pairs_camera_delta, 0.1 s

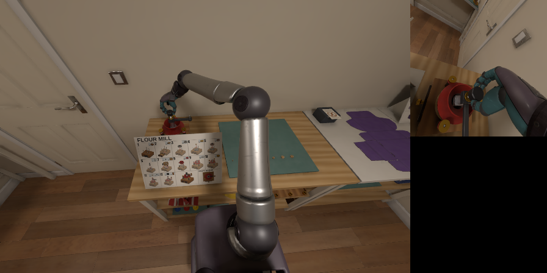R -200 -139 775, -2 63 77, -95 -25 17, 28, tips 14 26 124, 24 69 125, 7 69 125, -10 43 56, -22 42 51. Base. Camera 759, 0 -65 -76

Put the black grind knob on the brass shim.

position x=-1 y=+5 z=+4 rotation rx=-1.0 ry=-0.3 rz=+0.3 grip=-14 thumb thumb_x=+1 thumb_y=+14 thumb_z=-4 index index_x=-1 index_y=-8 index_z=-2 middle middle_x=+0 middle_y=-6 middle_z=-2 ring ring_x=+0 ring_y=+0 ring_z=+0 little little_x=+1 little_y=-1 little_z=+0 | base forward=+0 left=+0 turn_left=+0.0
